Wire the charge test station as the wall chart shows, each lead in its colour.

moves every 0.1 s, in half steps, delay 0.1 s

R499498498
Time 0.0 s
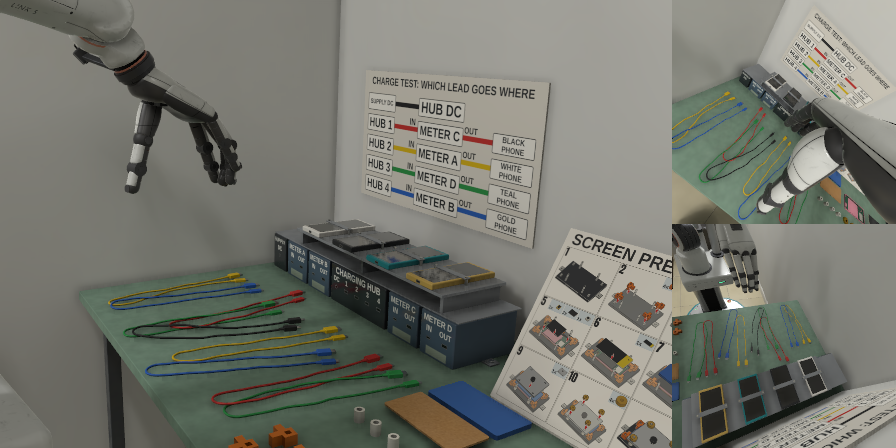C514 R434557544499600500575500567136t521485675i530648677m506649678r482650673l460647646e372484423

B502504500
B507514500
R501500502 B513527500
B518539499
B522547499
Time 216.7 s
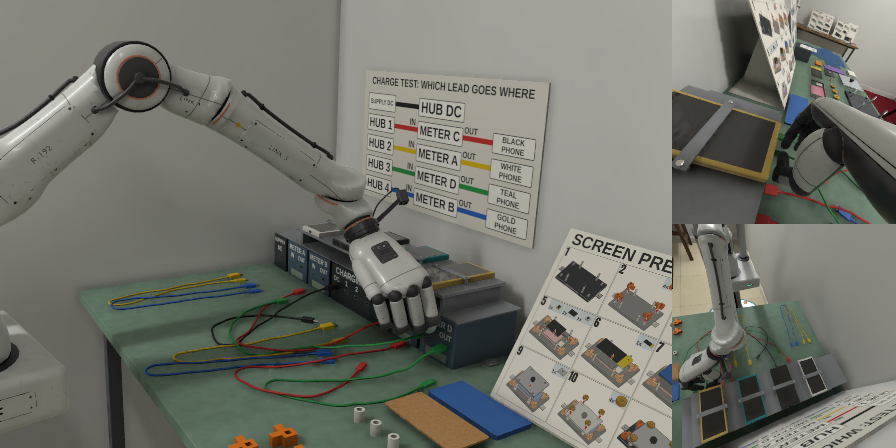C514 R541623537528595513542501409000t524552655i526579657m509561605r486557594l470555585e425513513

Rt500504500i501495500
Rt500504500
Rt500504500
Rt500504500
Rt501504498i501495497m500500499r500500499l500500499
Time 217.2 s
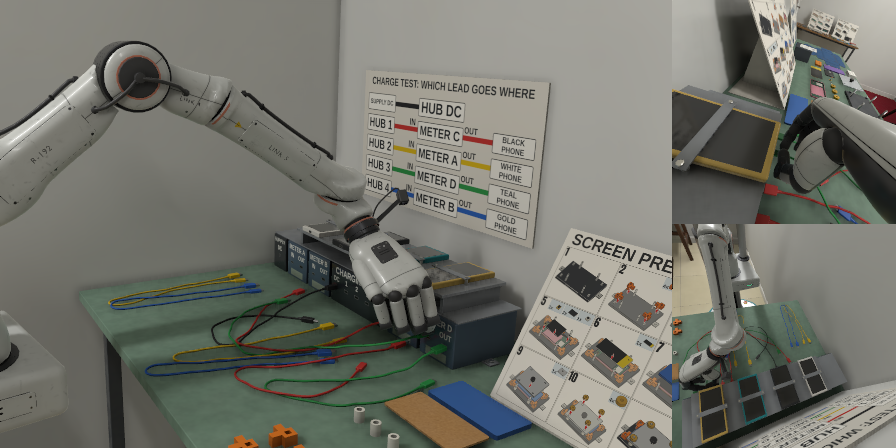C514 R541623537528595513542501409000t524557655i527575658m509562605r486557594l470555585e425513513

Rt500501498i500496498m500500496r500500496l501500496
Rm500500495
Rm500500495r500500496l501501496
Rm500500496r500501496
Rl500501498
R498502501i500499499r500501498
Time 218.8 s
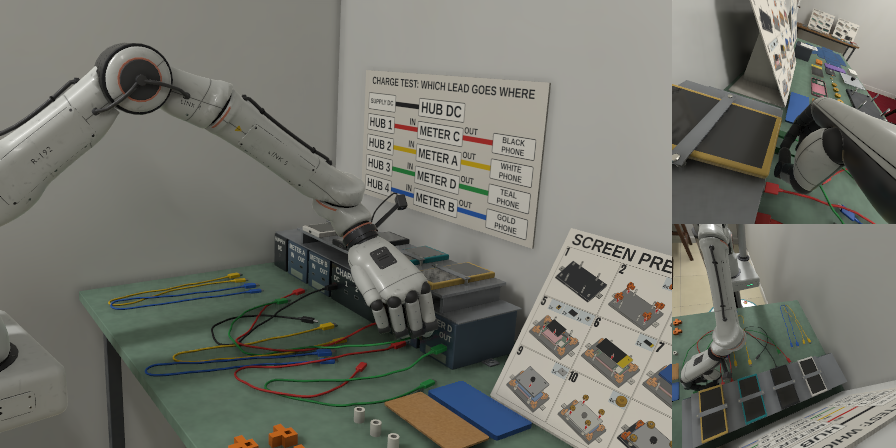C514 R541625537529595514542500409000t524558652i527573655m509562595r486559585l469558577e426514513

R496532499t503516493m500501496l500501497
R496534499r500501497
Rm500501498r499502498
Rl500501499
Rm500501499
hold
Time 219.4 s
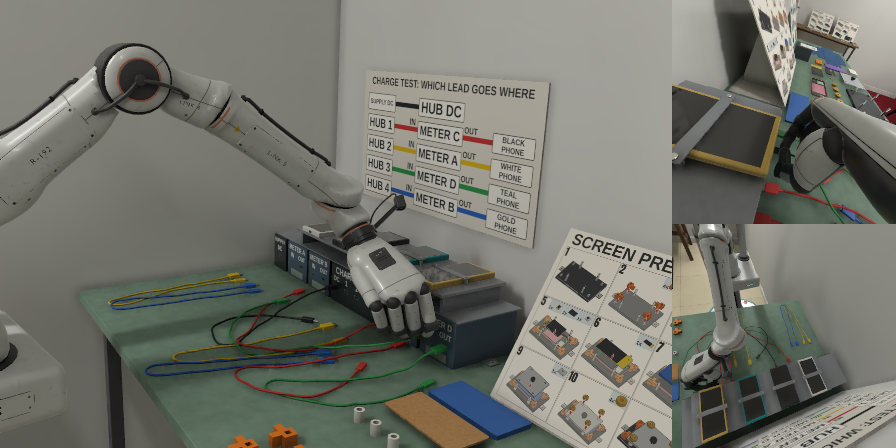C514 R541625537529595514542500409000t525558652i528572654m509564589r485561579l468560572e426514513

R496536501
R496542499
R494546500
R494548500
hold
R494548500
hold
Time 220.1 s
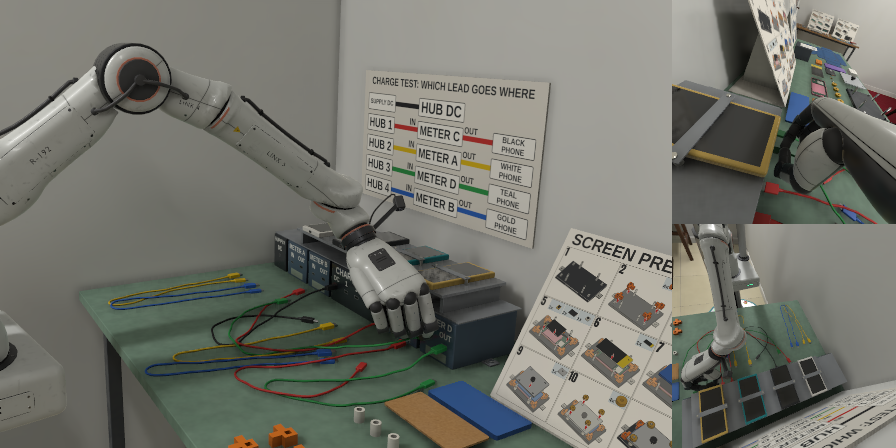C514 R541626537530594514542500409000t525558651i528572654m509564589r485561579l468560572e426514513

hold
R494552500
R494556502
R494558502
R492560502
hold
R492560500
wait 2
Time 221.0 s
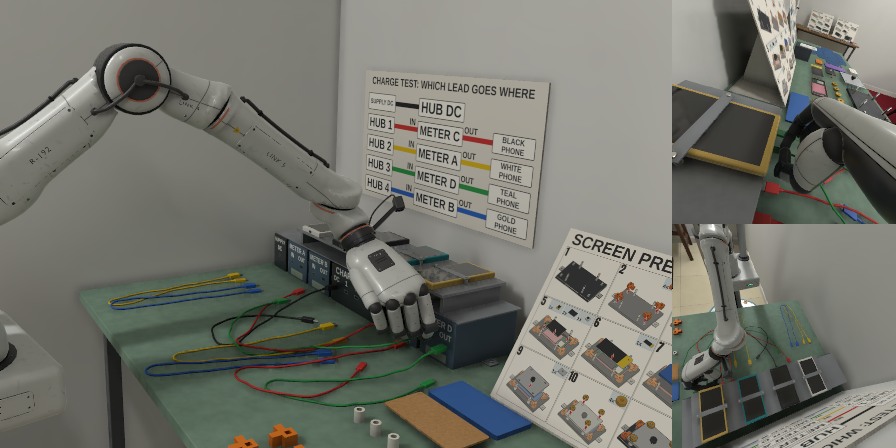C514 R541626537530594514542500409000t525558651i528573653m509564589r485561579l468560572e426514513

R494550500
R496540499
R496530499
R498520499t500496503i499502503m499498516r500496514l502496512
R499510498t500500503i499501503
R499500496l501497510
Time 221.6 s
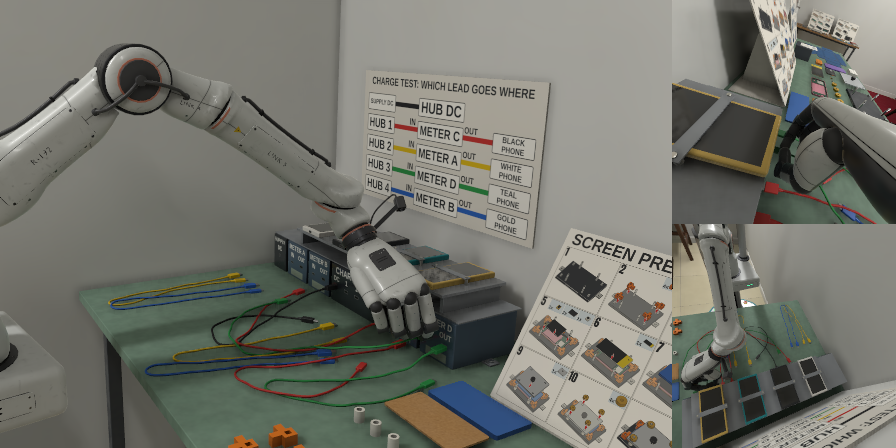C514 R541626537529595513542500409000t525558652i528572654m509563592r485560582l469558575e426514513

R499496496
R499494496t500503501
R499494498t501506497i501493496m500500499r500500499l501500499
Rt502513493i502486492m500500495r500500496l501501496
Rt503518489i504482488
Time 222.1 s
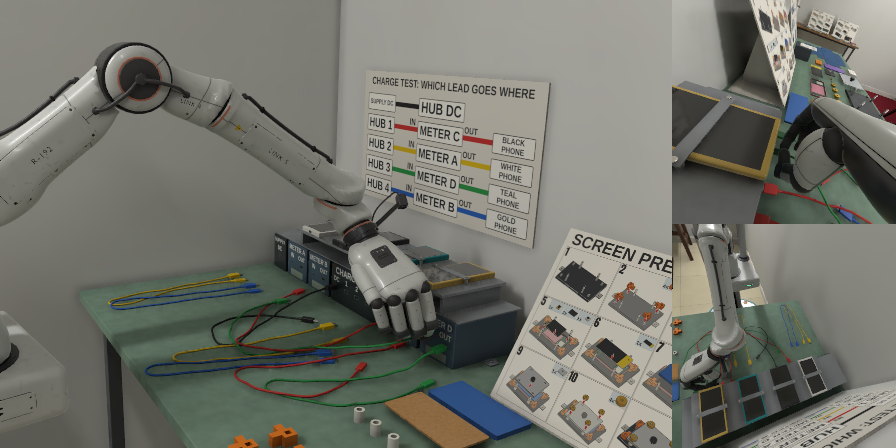C514 R541624536528595513542500409000t524558654i527574657m509562604r485557593l470555584e425514513

Rt503517491m500500495r500500496l501501496
Rm500500496r500501496l501501496
Ri503484490m500500496r500501496
Rm500500496r500501496l500501497
R499490498m500500496r500501496l500501497
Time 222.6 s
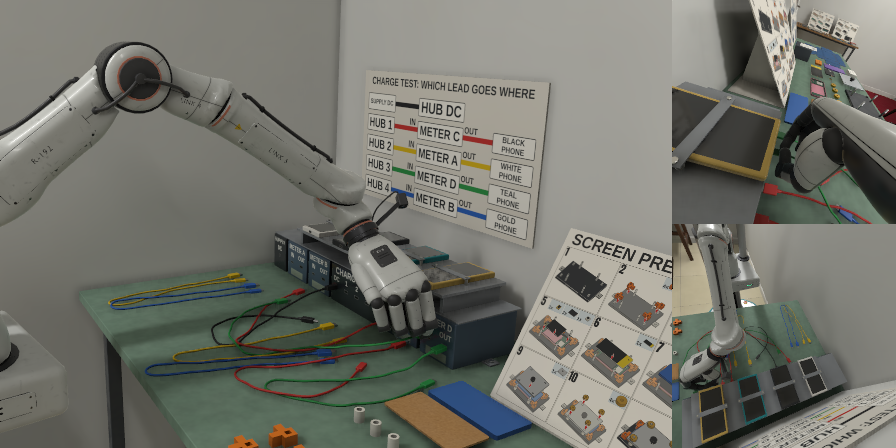C514 R541624536528595513542501409000t523559653i527573656m509562597r486558586l470557578e425514513

R501462498501500496500t503513493i503487492m500500496r500501496l500501497
R504446499502500493500t502508495i502491494m500500496r500501496l500501497
R500464500t502503498i502496497m500501496r500501496l500501497
Rt501498500i500501500m500501496r500501496l500501497
Rt501498500i500502500m500502498r500502499l500501499
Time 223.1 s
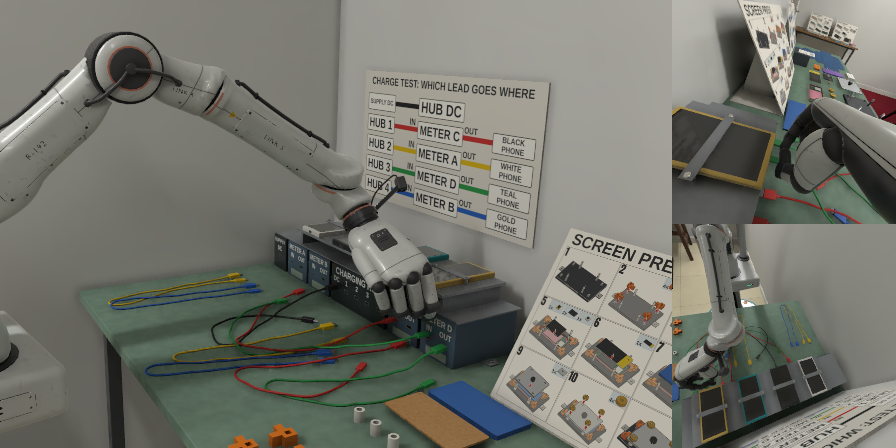C514 R542616536531594514542500409000t523558653i527573656m509562590r486559580l469559573e422510511

R499500498m500500503r500501502l501499502
Rm500499505r500500504l501498504
Rt501504498i501496498m500499506r500499505l501498505
Rt502511494i502489493l501499503
Rt503516491i503485490m500501499r499500499l500501499
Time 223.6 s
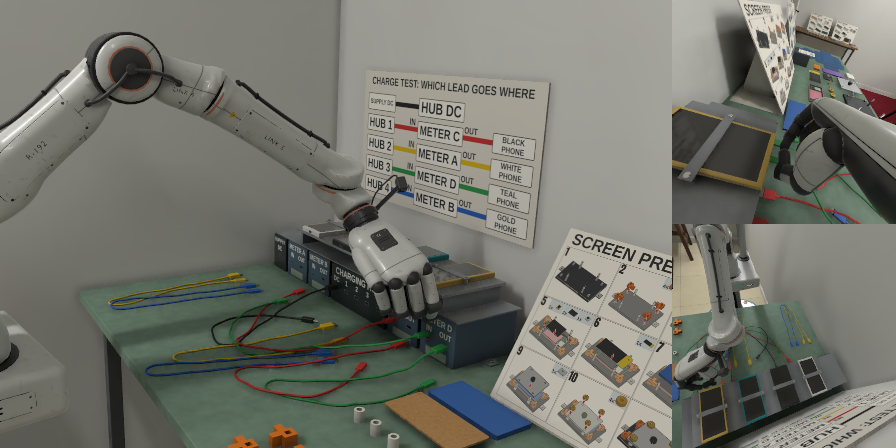C514 R542616536530594514542500409000t524557653i528574656m509563594r486559584l469557576e423510511

R499498498t502510495i502491494m500500496r499501496l500501497
Rt501504498i501496498m500500496
Rt501499500i501501500m500501496r500501496l500501497
R498500499t500496501i499503501m500501496
R490500493t500495501i500504501m500500499r500500499l500500499
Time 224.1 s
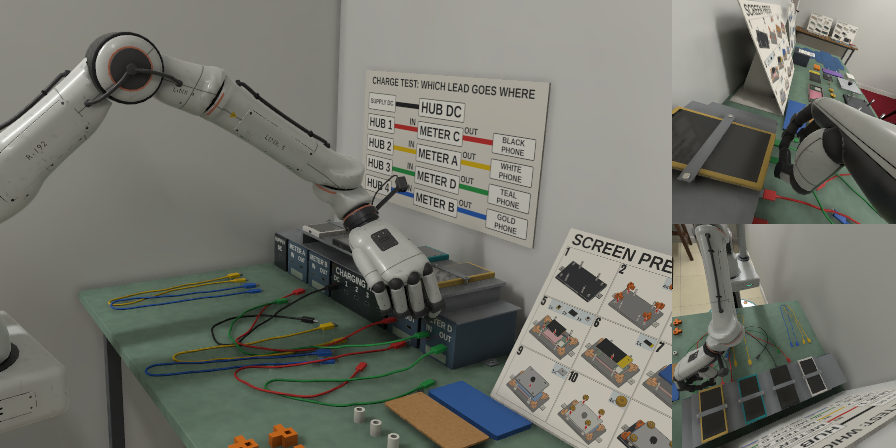C514 R542616536530594514542500409000t524557652i529574655m509563590r486560580l469559573e423510511

R478500488t499492502i499509502m500499507r500498506l501497504
R476512488498500501500t500490502i498512502m500496512r500497512l501497510
R483530492499500502500i498510501m500499514r500498509l501497511
R491540498499500504500t501496501i498505500m500500510
R496534501499500502500t500499500i498501499r500500503
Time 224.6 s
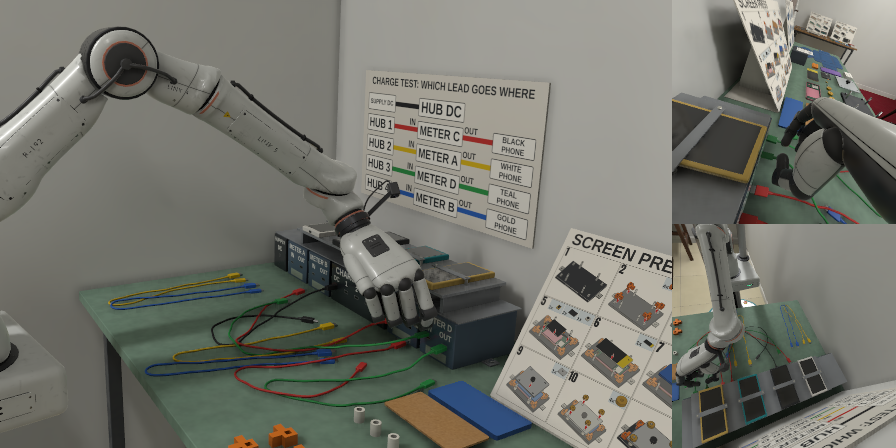C514 R538621534529595513542500409008t524545654i527588657m509561602r486557590l469555582e422510511

R497520503498500501500t500501500i499499499r500500503l501500502
Rt500502500m500500501r500500503l501500501
Rr500500502
hold
R499498498
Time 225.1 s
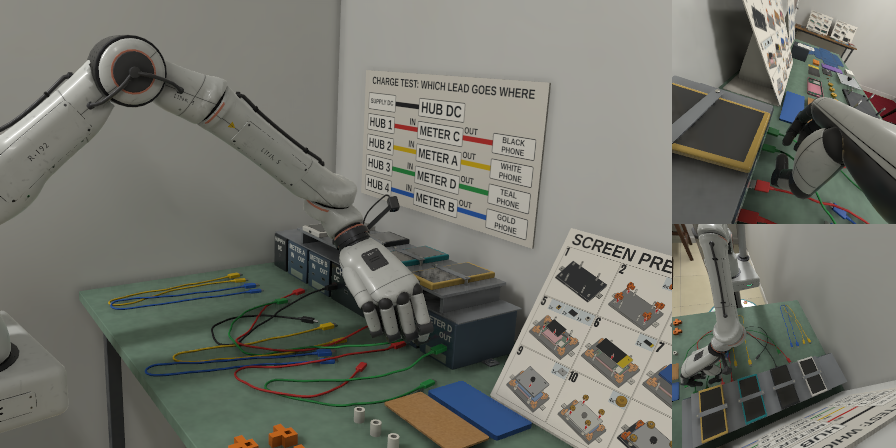C514 R537625534529595512542499409007t524547655i525587656m509562605r486557593l470555585e423511512

hold
R499500498t500501500
R501506502496500499500
R501512504493500498500
R501514504495498497500
R500510500495498497500
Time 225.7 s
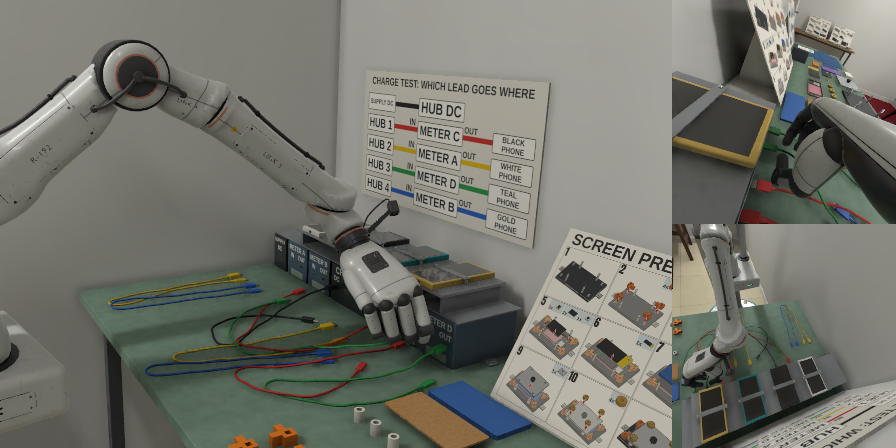C514 R538627535529595510542496409006t524547655i525587656m509562605r486557593l470555585e424513513

R500504500
R500498500
hold
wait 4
Rt500504500i500497500
hold
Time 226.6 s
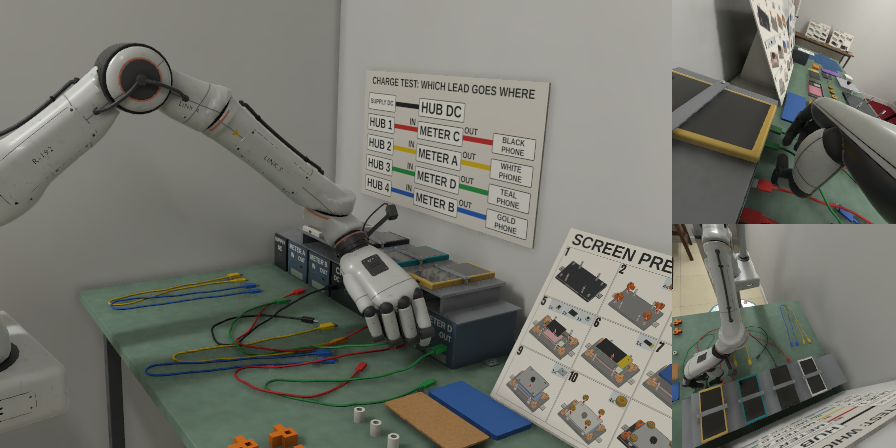C514 R538628534530595508543494410006t524547655i525587656m509562605r486557593l470555585e425514514

Rt500504500i500497500
Rt500503500i500497500
Rt500503500i500497500
Rt500503500i500497500
Rt500503500i500496500
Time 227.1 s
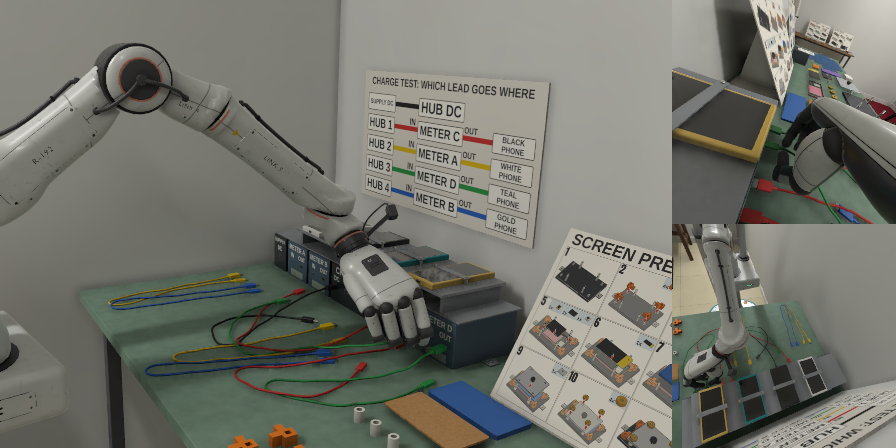C514 R538628534530595508543494410000t525553655i526583657m509562605r486557593l470555585e425514514

Rt500504500
Ri501496500
Rt500504500i501495500
Rt500504500
Rt500500499i501494499
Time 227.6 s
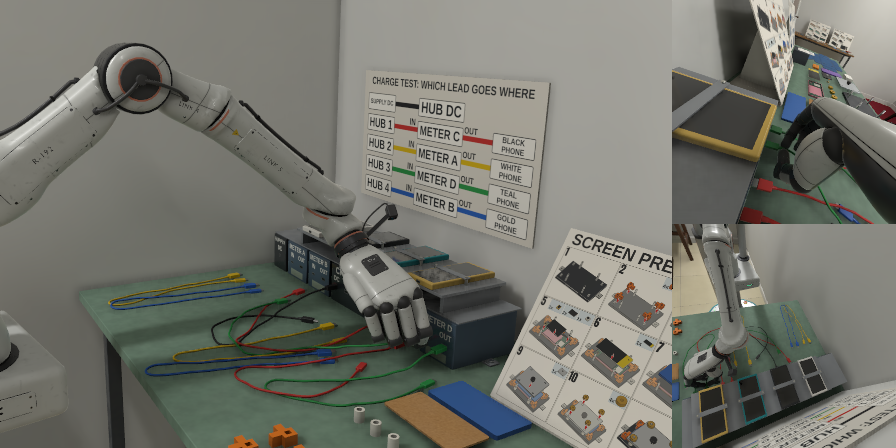C514 R538628535530595508543494410000t525556655i526579657m509562605r486557593l470555585e425514514

Rt500501499i500498499
Rt501509495i501492495m500500498r500500498l500501498
Rt501516492i502486492m500499495r500500496l501500496
Rt503521489i504482489r500500496l501501496
Rt502520489m500500495r500500496l501501496
Rm500500495r500500496l501501496
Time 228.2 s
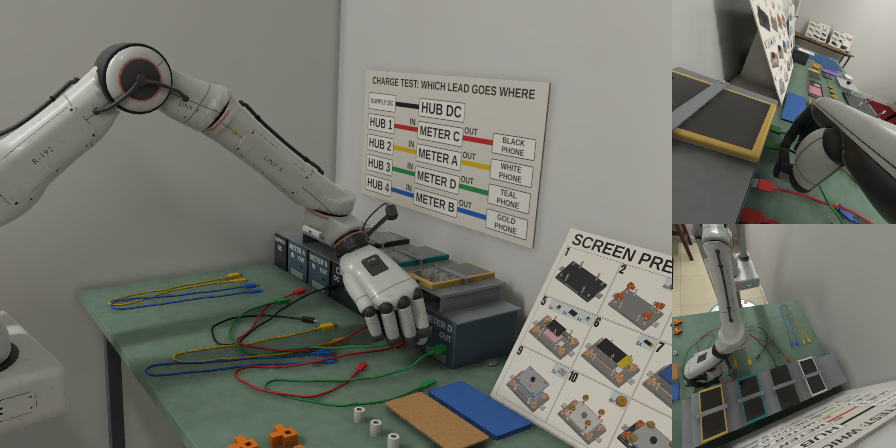C514 R538628534530595508543494410000t526560654i527574656m509561601r486557589l470556581e425514514

Rr500501496
R498498499m500500496r500501496l500501497
R493498496m500500496r500501496l500501497
R490498494m500500496r499501496l500501497
R488498493m500501496r499501497l500501497
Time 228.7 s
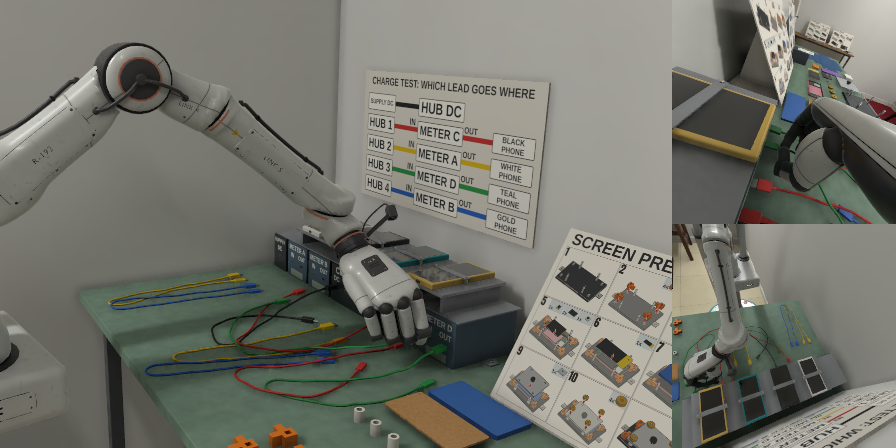C514 R538628534530595508543494410000t526560654i527575656m510561594r486558583l470558575e424513514

R485500492r499502498
R482500488m500502498r500502498l500501498
R482500488m500502498
R482500488r500502499
R482502488
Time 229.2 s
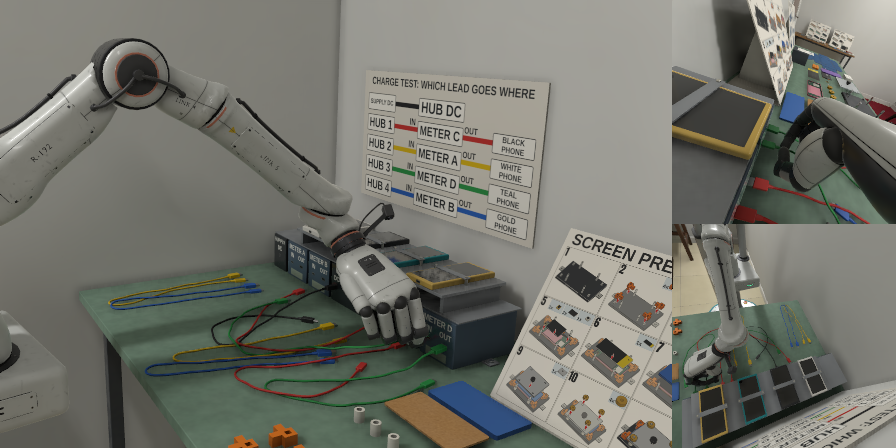C514 R537628534530595508543494410000t526559654i527574656m510563590r486560580l469559572e424512513

hold
hold
hold
hold
hold
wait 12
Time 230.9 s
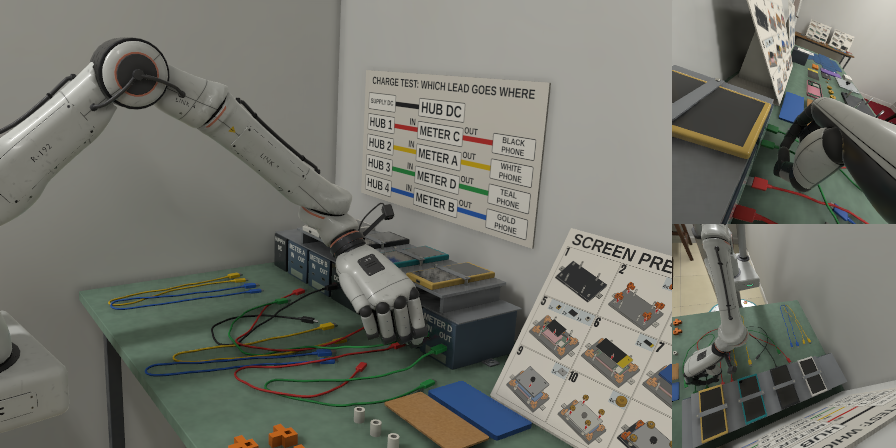C514 R536628533529595508544494410000t526559654i527574656m510564589r486561580l469559572e423512513

hold
hold
hold
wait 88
R484500488
R482500486
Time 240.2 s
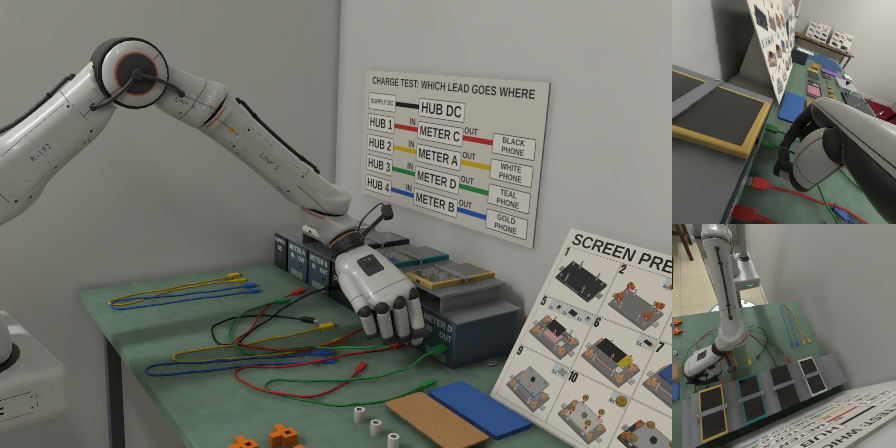C514 R536628533530595508543494410000t526559654i527575656m510564589r486561580l469559572e423512513

hold
hold
hold
hold
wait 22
Ri504483490
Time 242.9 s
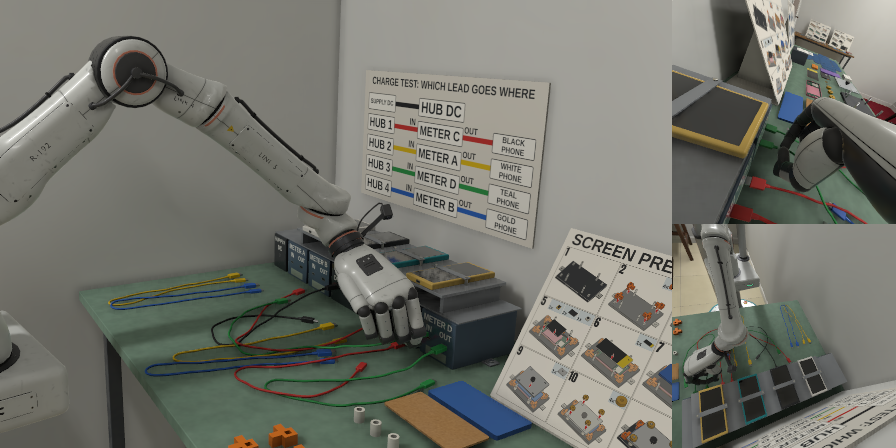C514 R535628533529595508543494410000t526559654i526575656m510564589r486561580l469559572e423512513

hold
hold
Ri504483489
R487502491
hold
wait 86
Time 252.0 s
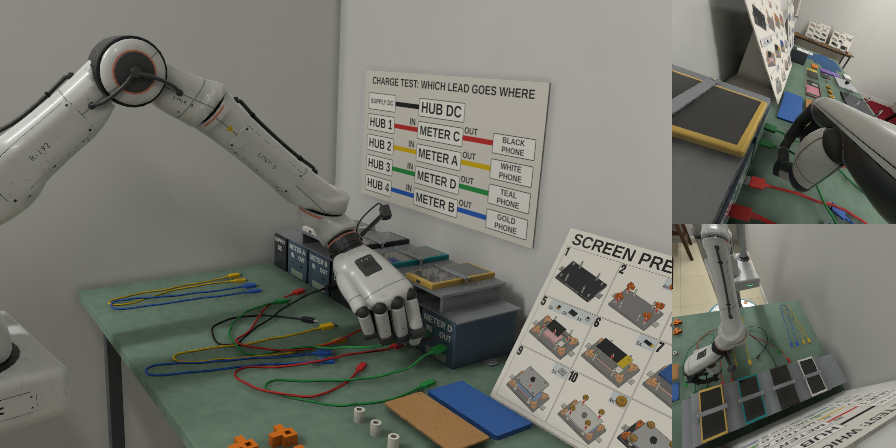C514 R535628533530595508543494410000t527559655i526575656m510564589r486561580l469559572e423511513

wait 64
R492500494
R497500497
R499500498
R499500498
Rt499511493i502490493m500500503r500499502l501499502
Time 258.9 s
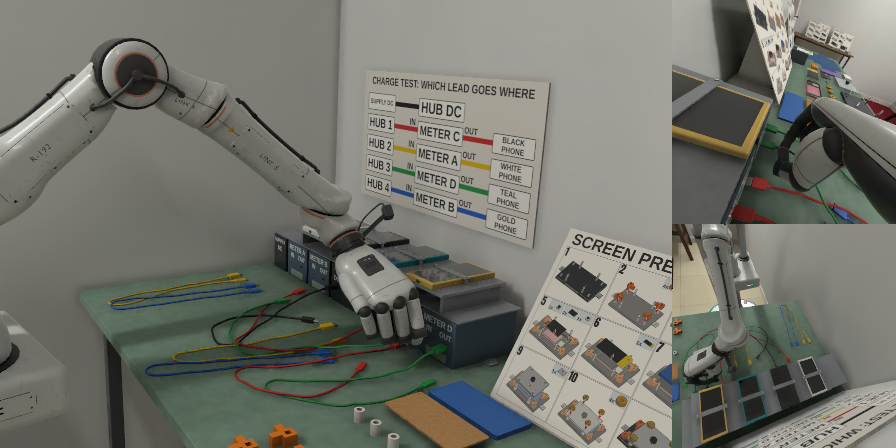C514 R536628533529595508543494410000t527559654i526575656m510564589r486561580l469559572e424512513

R497498497t498497499i500503498m499499506r500497509l501499505
Rt498487502i499512500m499498513r500497507l502496509
Rt497486501i498513501m500499507r500498510l501497509
Rt497488500i498511501r500499507
Rt499495499i499504500m500500503r500499504
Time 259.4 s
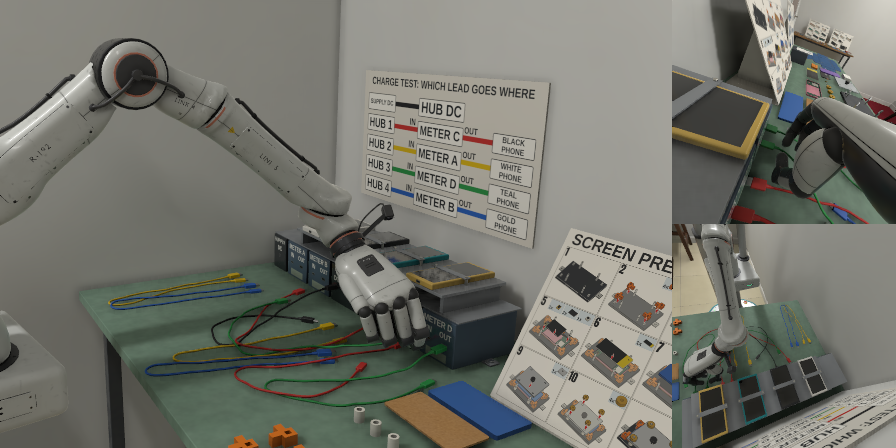C514 R536628533530595508543494410007t525547655i525587657m509562600r486557590l470555582e424512513

Rt500500499i500500499r500500502l500500502
Ri500499500
Ri500499500m500500503
Rm500500503
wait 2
R509498510495504495500
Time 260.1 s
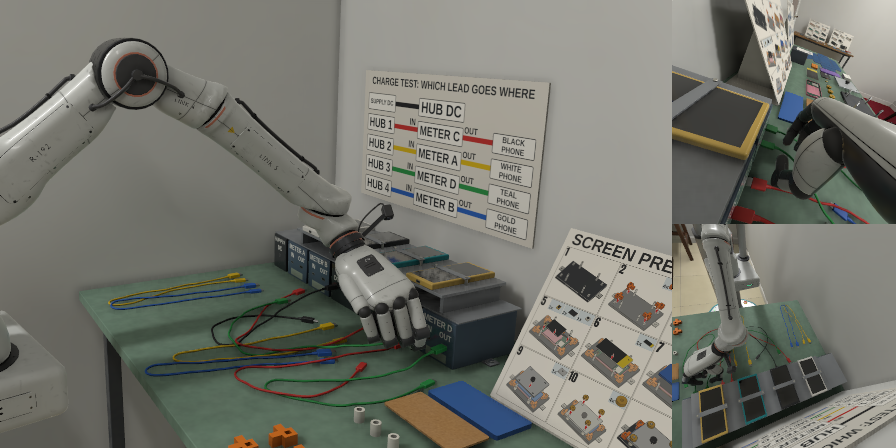C514 R536628533530595508543494410009t524545654i525589656m509562605r486557594l470555585e424512513

R520500519490506493500
R524502520491504496500
R521500515
hold
R502496501
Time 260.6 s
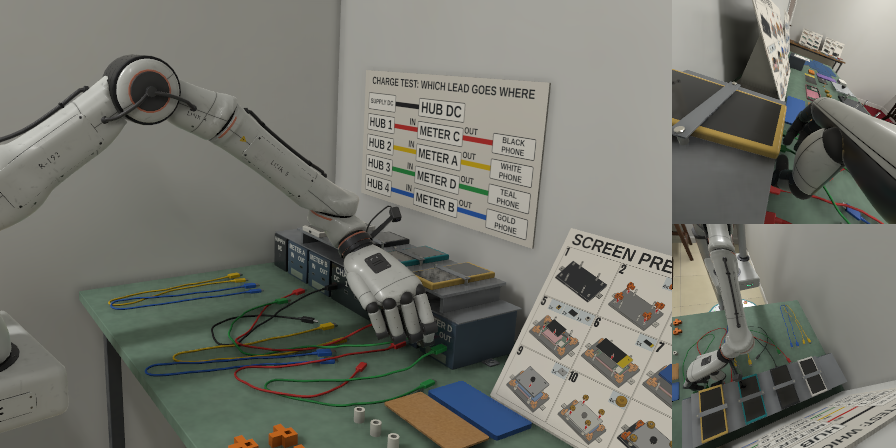C514 R541628537532595502540488409009t524545654i525589656m509562605r486557594l470555585e427519518

hold
hold
hold
Rt500504500i500495500
hold
Ri500495500
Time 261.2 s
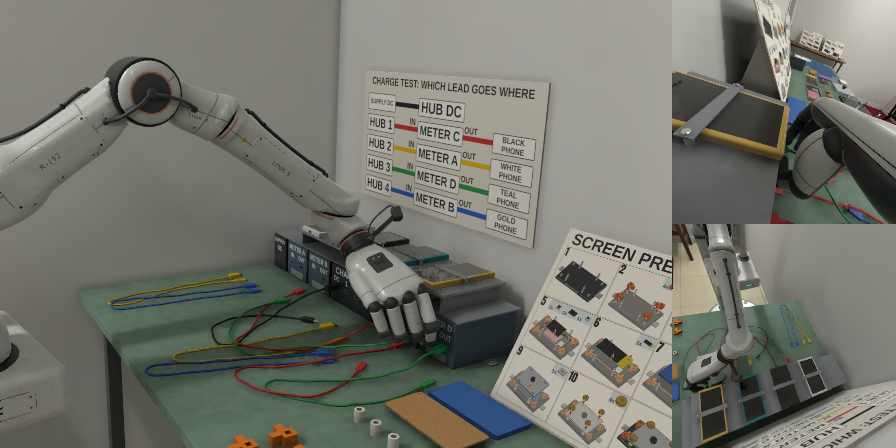C514 R542628537533594502540488409008t524546654i525588657m509562605r486557594l470555585e427519518

Rt500503500i500495500
Ri501495500
Rt500503500i501495500
Rt500503500i500500499
Rt501502499i501496498l500500499
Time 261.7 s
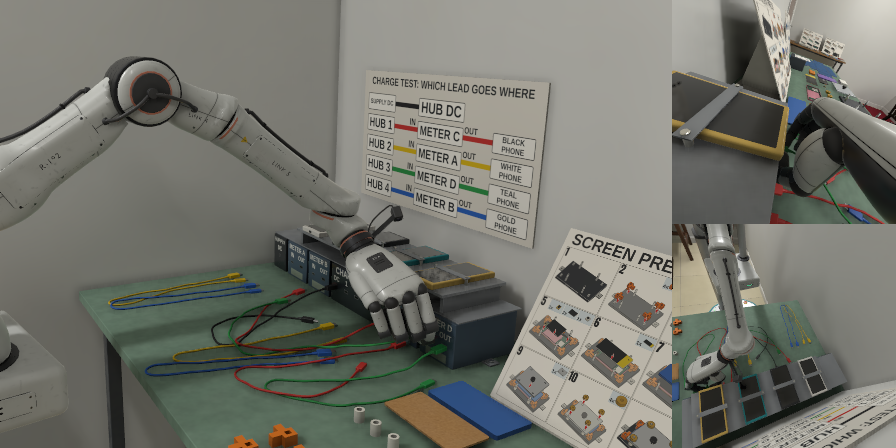C514 R542628537533594502540488409000t524551655i526582657m509562605r486557594l470555585e427519518

Rt502508495i502490494m500500496r500500497l501501497
Rt502514492i503483491r500500496l501501496
Rt502516492i503482490m500500495r500500496l501501496
Rm500500495r500500496l501501496
Rt502516493r500500496l501501497
Rm500500496r500501496l500501497
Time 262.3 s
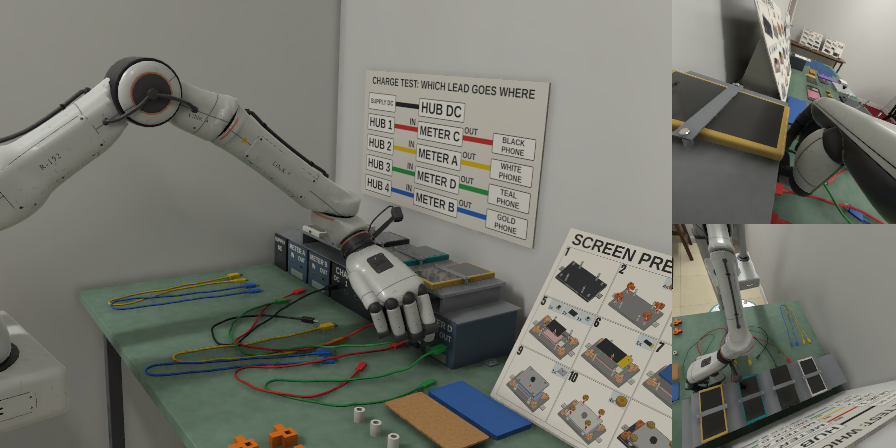C514 R542628537533594502540488409000t524553653i526580656m509562598r486557587l470557578e427519518

Rm500500496r500501496l500501497
hold
Rm500500496r499501496l500501497
Rm500500496r499501496l500501497
R496498499
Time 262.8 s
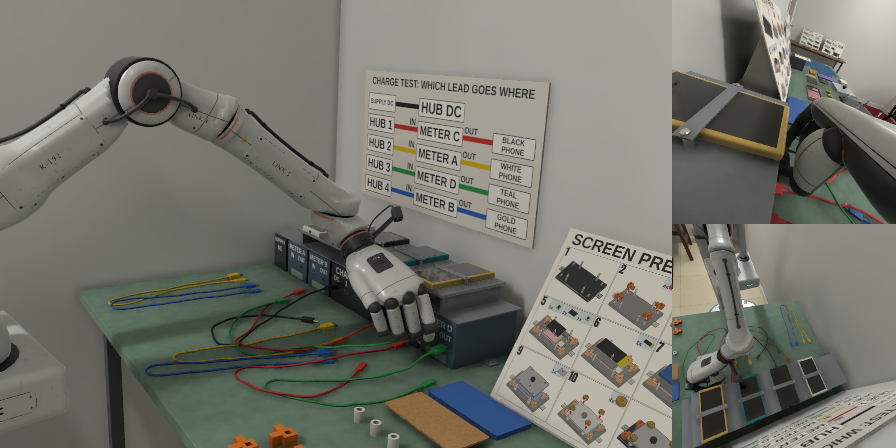C514 R542628537533594502540488409000t524553653i526580656m509562592r486559582l470558574e427519518

R493498498m500502498r500502498l500501498
R493498496
R493498496
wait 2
R491498496
R488498495
hold
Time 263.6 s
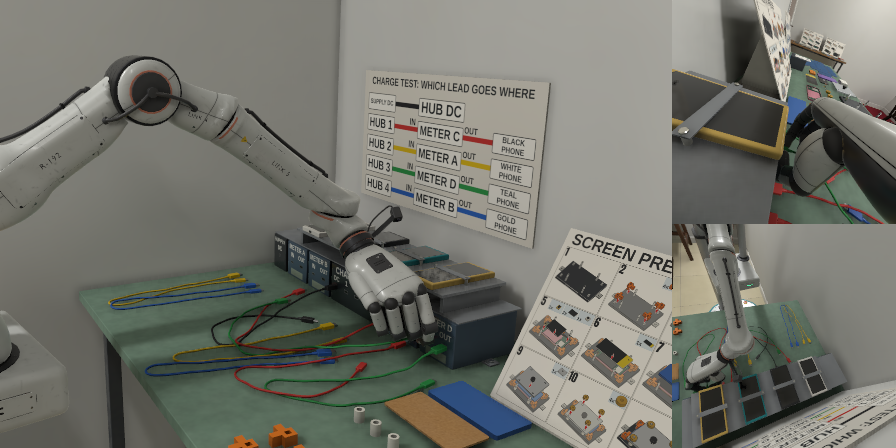C514 R541628537533595502540488409000t525553654i526580657m509564590r486560580l469560572e427518518

R490498494
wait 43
Rt500516492m500500499r499501499
hold
hold
hold
hold
hold
hold
hold
hold
hold
hold
hold
hold
hold
hold
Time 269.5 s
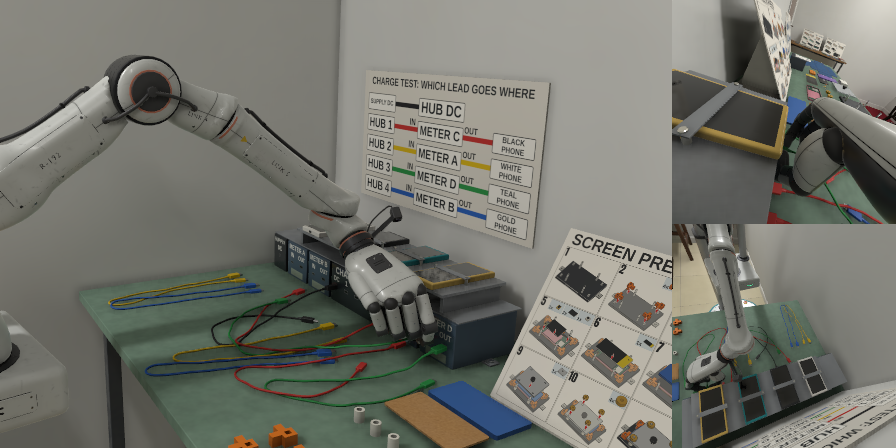C514 R541628537532595502540488409000t525553654i526580657m509564589r485561579l469560572e427518517

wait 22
Rt499516492i503482490
hold
hold
Ri494485491
hold
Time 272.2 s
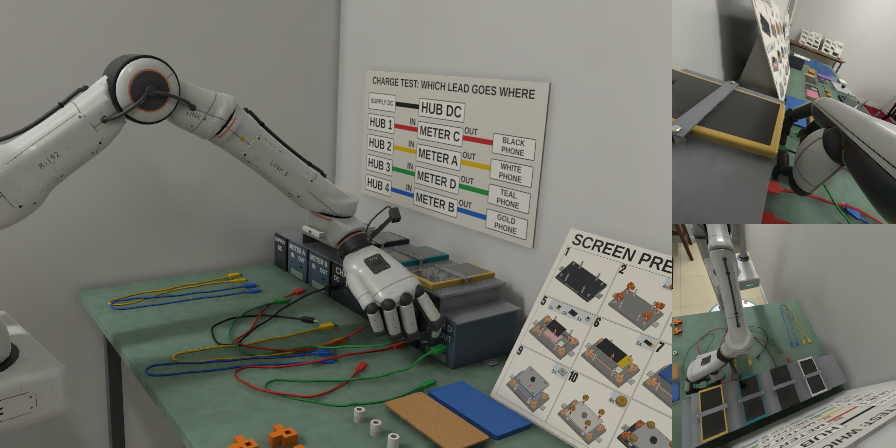C514 R540629536532595502540488409000t525553654i537579657m509564589r485561579l469560572e427518517

hold
Rt502515492i499482489
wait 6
Rt504515492
hold
hold
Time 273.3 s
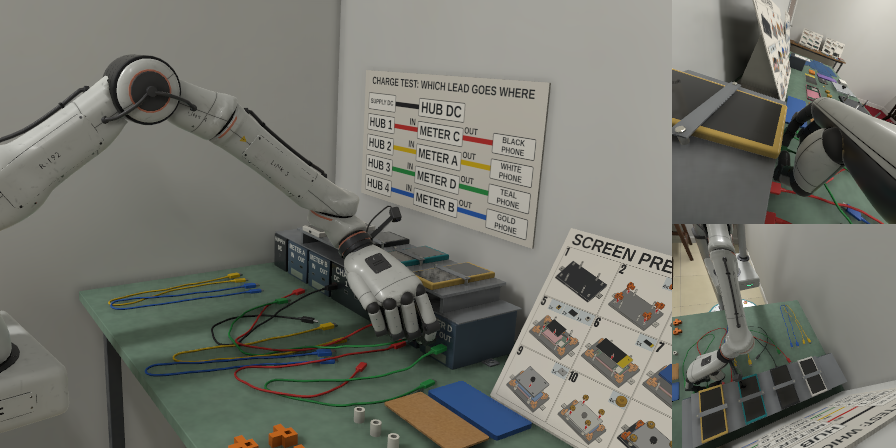C514 R541628536533595502540488409000t524553653i529580657m509564589r485561579l469560572e427518517

hold
hold
hold
hold
hold
hold
hold
hold
hold
hold
Rt505515493
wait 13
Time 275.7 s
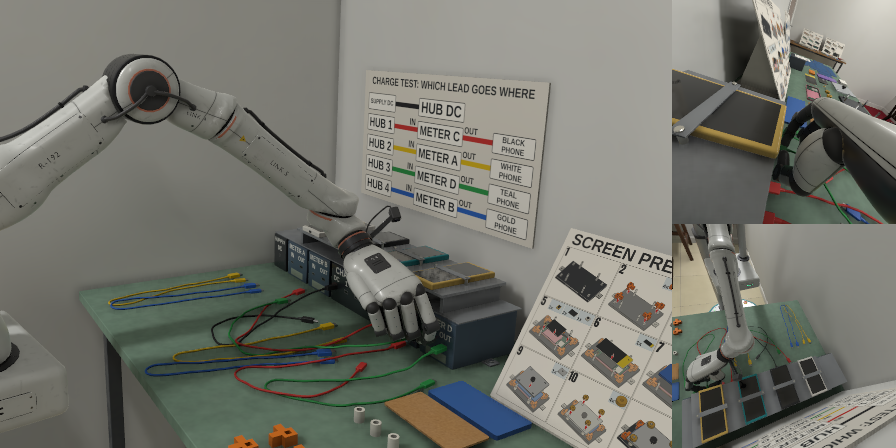C514 R541628536533595502540488409000t525553654i529580657m509564589r485561579l469560572e427518517

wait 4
Rt505516492i501482488
hold
hold
Ri504483490
hold
hold
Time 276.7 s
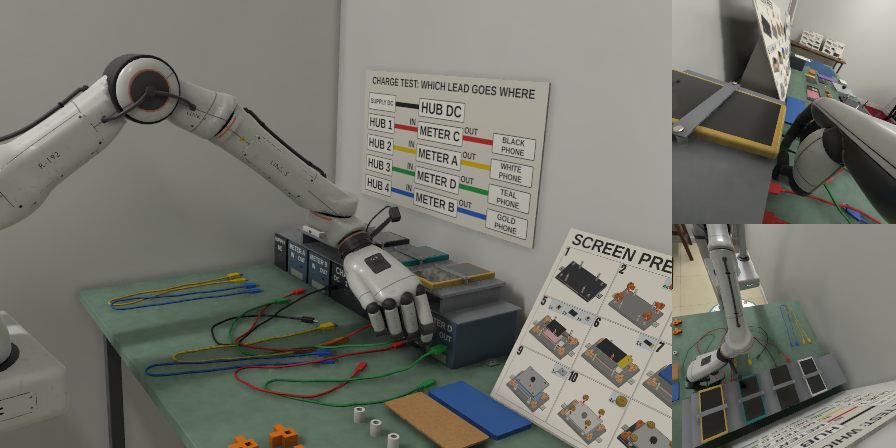C514 R540629536532595502540488409000t526553653i531580657m509564589r485561579l469560572e426518517

Ri496481488
hold
hold
Ri502483489
hold
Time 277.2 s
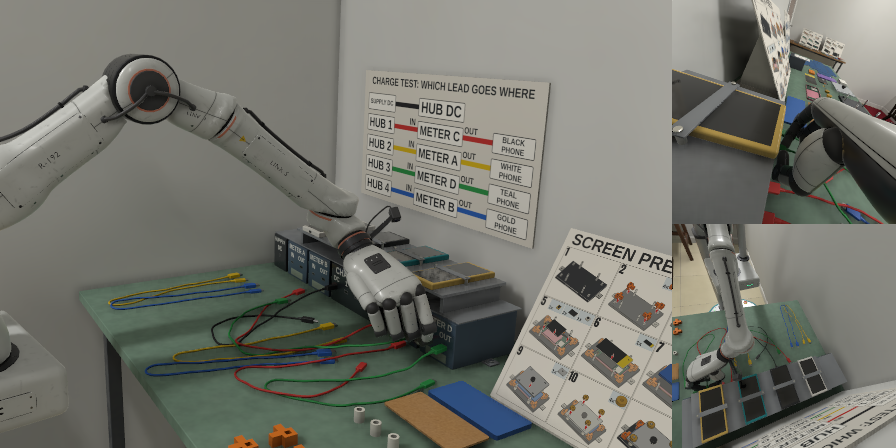C514 R541628536533595502540488409000t525553654i526580657m509564589r485561579l469560572e427518517

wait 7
R498498501t503508497i502491496
R502498501t499500500i500499500
Rt500499500i500501500
Rt501498500
Ri500501499
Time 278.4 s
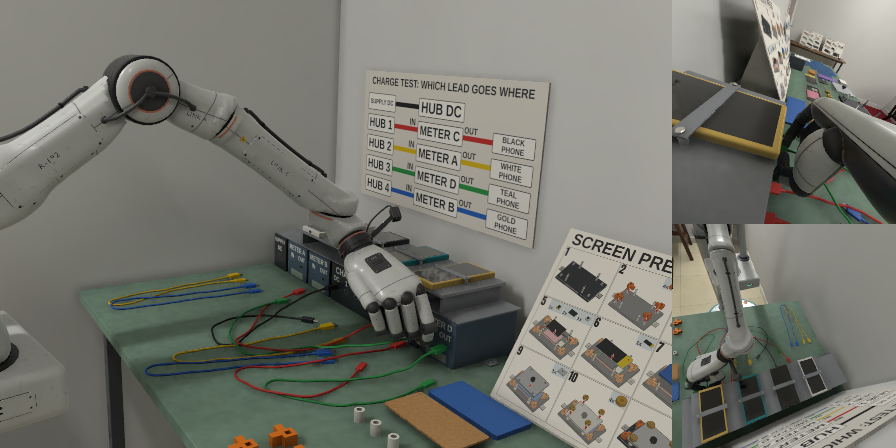C514 R541628536533594502540488409000t524551654i526581658m509564589r485561579l469560572e427518517

R500498500t501498500i500502500
Rt500497500i499503500
Ri499503500
Rt500499500m500499504r501499502l500499502
R500498500504502501500m500498509r501495505l501496504
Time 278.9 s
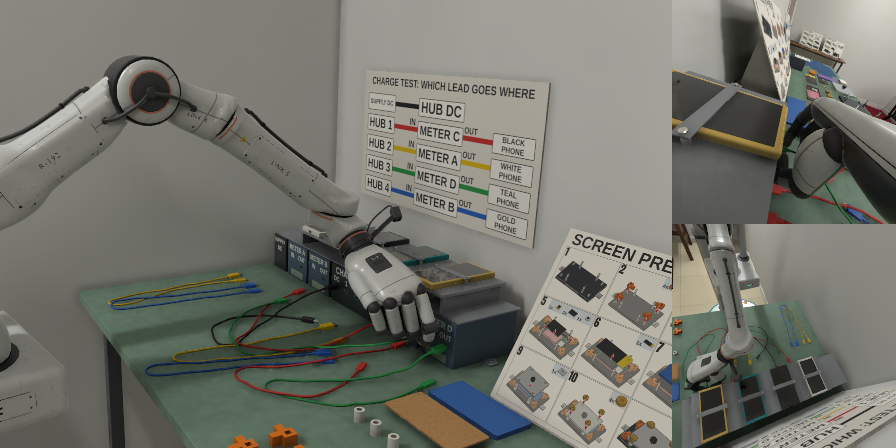C514 R541628537533594502540488409006t525548654i525585657m509564589r485561579l469560572e427519518

R501498502509502502500t499500501m500497511r501497509l500498506
R500496500507502502500m499499510r500499505l501497506
Rm500500503r500500503l500499508
Rm500500503r499500503l501499506
Rm500500503l501500503
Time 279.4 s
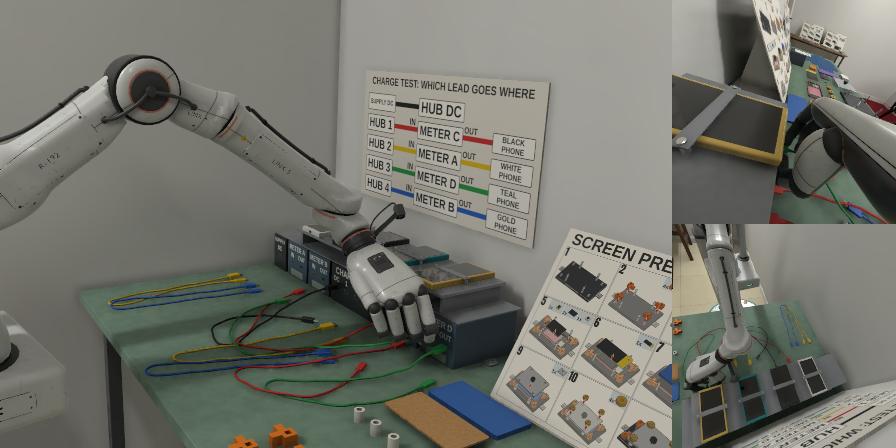C514 R542628537532595505539492408005t524548655i525586657m509561601r486557587l469555582e427518517

Rr500500503l501500502
Rm500501503r500500503
Rt500503500i500496500r500500504
Rt500505500i501494500
Ri501494499
